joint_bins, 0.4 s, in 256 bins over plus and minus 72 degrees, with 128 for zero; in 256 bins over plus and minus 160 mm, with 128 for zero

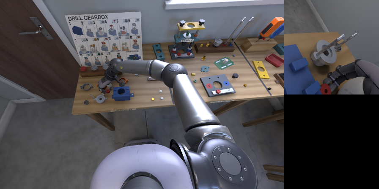R joints 80 4 76 64 121 48 120, 466 172 13, 0 0 -100, -25 97 0, 18, tips 12 23 105, 20 54 105, 5 53 106, -8 34 55. Torso joints 810. Base. Head -6 63. Camera 114 -7 613, 45 -5 -89, -10 -99 0

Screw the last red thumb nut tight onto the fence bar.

134 126 136 123 135 150 110 8 128 127 128 128 128 128 128 128 128 128 128 126 128 128 128 128 128 128
